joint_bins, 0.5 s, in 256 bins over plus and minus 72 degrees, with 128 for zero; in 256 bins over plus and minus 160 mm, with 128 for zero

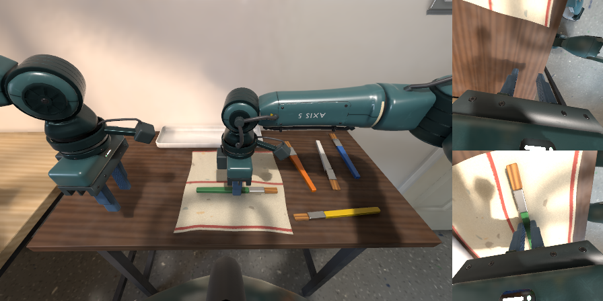R joints 96 21 -97 104 -85 84 -7, 401 -26 23, -1 0 -100, -100 1 1, 13. L joints -36 131 45 131 115 -70 -27, 328 204 94, 0 0 -100, -100 2 0, 38. Torso joints 256. Base. Head 0 41. Camera 114 0 392, 75 0 -66, 0 -100 0

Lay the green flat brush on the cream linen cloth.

127 128 127 128 127 127 128 64 128 128 128 128 128 128 128 89 128 128 128 128 128 128
